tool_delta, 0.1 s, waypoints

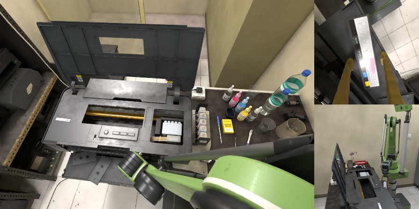R -118 876 112, -1 100 0, -45 0 -90, 78. Camera 958, -3 86 51, 100 4 0

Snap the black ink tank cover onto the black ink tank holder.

R500500499500500500460
